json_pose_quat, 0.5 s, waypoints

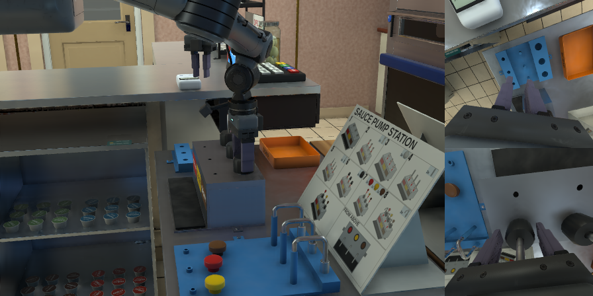R 451 -118 142, 0 0 -100, -7 100 0, 66. L 416 384 275, 0 0 -100, 86 -51 0, 26. Base. Camera 217 -1286 561, 15 94 -31, 99 -16 -2
{"right": {"position": [0.451, -0.118, 0.142], "rotation": [0.000, -0.036, 0.999, 0.000], "gripper": 0.066}, "left": {"position": [0.416, 0.384, 0.275], "rotation": [0.001, -0.868, -0.497, 0.000], "gripper": 0.026}, "base": [0.000, 0.000, 0.000]}

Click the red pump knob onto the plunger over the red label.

{"right": {"position": [0.451, -0.118, 0.162], "rotation": [0.016, -0.199, 0.980, 0.002]}, "left": {"position": [0.415, 0.385, 0.275], "rotation": [-0.002, -0.868, -0.497, 0.002]}}
